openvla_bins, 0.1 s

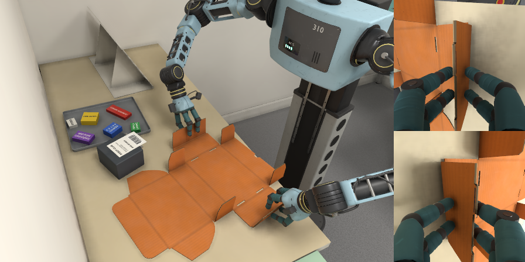R -21 -1 1244, 32 93 19, 51 0 -86, 13, tips 19 -15 131, 19 15 131, -19 15 131, -19 -15 131. L 236 230 986, -37 32 87, 48 87 -11, 13, tips 19 15 132, 19 -15 132, -19 -14 131, -19 15 131. Base. Camera 858, 3 -76 -65

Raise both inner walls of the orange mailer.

128 127 126 127 128 127 27 128 128 128 128 128 128 128 128 128 128 128 128 127 126 128 129 128 130 29 128 128 128 128 128 128 128 128 128 128 127 128 128 128 128
